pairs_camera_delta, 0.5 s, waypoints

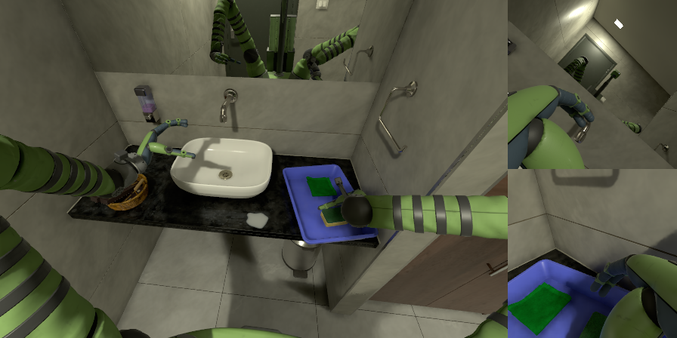R 299 120 778, -23 26 94, 92 -26 30, 118, tips 15 -26 142, 23 108 144, 6 108 144. L -212 -96 683, 92 -17 36, 34 82 -47, 118, tips 15 27 141, 23 -110 144, 6 -110 144. Camera 1546, 0 -74 -68

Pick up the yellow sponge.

R: position x=-4 y=+0 z=+3 rotation rx=+0.5 ry=-0.1 rz=+0.0 thumb thumb_x=+0 thumb_y=-1 thumb_z=+1 index index_x=+0 index_y=+0 index_z=+0 middle middle_x=+0 middle_y=-1 middle_z=+0 | L: position x=+0 y=+0 z=+0 rotation rx=+0.1 ry=+0.0 rz=+0.0
